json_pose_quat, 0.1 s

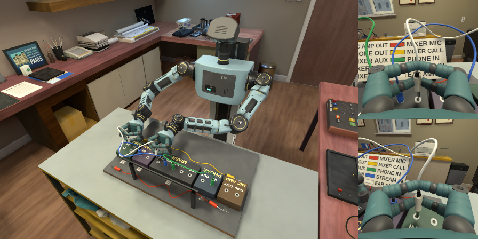R 661 -248 142, 96 26 -3, 27 -96 6, 0, tips 19 -4 107, 19 5 107, -19 12 107, -19 -12 107. L 668 -91 141, 100 0 -3, 0 -100 -6, 0, tips 19 4 107, 19 -6 107, -19 -13 107, -19 11 108. Base. Camera 1132 319 777, -68 -40 -61, -48 88 -4
{"right": {"position": [0.661, -0.248, 0.142], "rotation": [0.072, -0.707, -0.117, -0.694], "gripper": 0.000, "thumb": [0.019, -0.004, 0.107], "index": [0.019, 0.005, 0.107], "middle": [-0.019, 0.012, 0.107], "ring": [-0.019, -0.012, 0.107]}, "left": {"position": [0.668, -0.091, 0.141], "rotation": [0.021, -0.716, 0.020, -0.698], "gripper": 0.000, "thumb": [0.019, 0.004, 0.107], "index": [0.019, -0.006, 0.107], "middle": [-0.019, -0.013, 0.107], "ring": [-0.019, 0.011, 0.108]}, "base": [0.000, 0.000, 0.000]}

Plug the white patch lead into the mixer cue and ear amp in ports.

{"right": {"position": [0.670, -0.246, 0.136], "rotation": [0.069, -0.706, -0.115, -0.696], "thumb": [0.019, 0.008, 0.096], "index": [0.019, -0.012, 0.089], "middle": [-0.019, -0.006, 0.091], "ring": [-0.019, 0.007, 0.091]}, "left": {"position": [0.670, -0.091, 0.139], "rotation": [0.021, -0.716, 0.021, -0.697], "thumb": [0.019, -0.007, 0.097], "index": [0.019, 0.012, 0.090], "middle": [-0.019, 0.006, 0.091], "ring": [-0.019, -0.008, 0.091]}}
